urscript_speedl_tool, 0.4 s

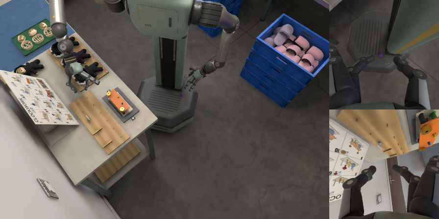R -479 1197 687, 20 70 -69, 97 -5 24, 38, tips 0 -28 145, 23 101 131, 0 27 147, -23 103 129. L 167 1658 1039, -57 81 13, 23 1 97, 43, tips 0 31 145, 23 -101 130, 0 -29 146, -23 -102 130. Base. Camera 2175, -1 91 42, 100 1 0

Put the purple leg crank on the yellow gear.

speedl(in_tool([-0.001, 0.001, -0.003, 0.00, 0.00, 0.00]), a=5) # right
rq_move(178) # right
set_thumb([0.000, 0.000, 0.000]) # right
set_index([0.000, 0.000, 0.000]) # right
set_middle([0.000, 0.000, 0.000]) # right
set_ring([0.000, 0.000, 0.000]) # right
speedl(in_tool([-0.060, 0.000, 0.080, 0.00, 0.00, 0.00]), a=5) # left
rq_move(167) # left
set_thumb([0.000, 0.000, 0.000]) # left
set_index([0.000, 0.000, 0.000]) # left
set_middle([0.000, 0.000, 0.000]) # left
set_ring([0.000, 0.000, 0.000]) # left
set_base([0.000, 0.000, 0.000])
